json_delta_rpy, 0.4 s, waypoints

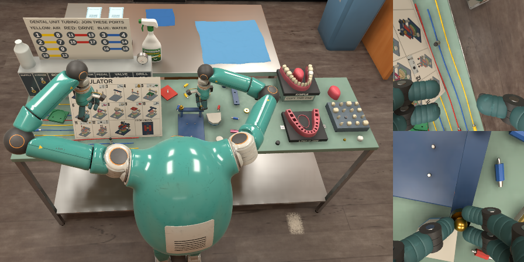R 449 -166 99, 1 0 -100, 99 13 1, 6, tips 0 -12 144, 12 12 146, -12 11 146. L 289 331 310, 0 0 -100, -91 41 0, 32, tips 0 25 129, 12 -24 130, -12 -24 130. Base. Camera -617 119 1387, 57 -15 -81, -17 -98 6

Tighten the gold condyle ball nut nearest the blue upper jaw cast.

{"right": {"position": {"x": 0.3, "y": 2.3, "z": -3.9}, "rotation": {"roll": 0.3, "pitch": 0.2, "yaw": -51.3}, "grip": 0.00, "thumb": {"thumb_x": 0.0, "thumb_y": 8.9, "thumb_z": -2.9}, "index": {"index_x": 0.0, "index_y": -6.5, "index_z": -1.8}, "middle": {"middle_x": 0.0, "middle_y": -7.2, "middle_z": -1.9}}, "left": {"position": {"x": -0.1, "y": -0.3, "z": 0.0}, "thumb": {"thumb_x": 0.0, "thumb_y": 0.6, "thumb_z": 0.1}, "index": {"index_x": 0.0, "index_y": 0.1, "index_z": 0.1}, "middle": {"middle_x": 0.0, "middle_y": -0.7, "middle_z": 0.0}}, "base": {"forward": 0.2, "left": -0.2, "turn_left": 0.0}}
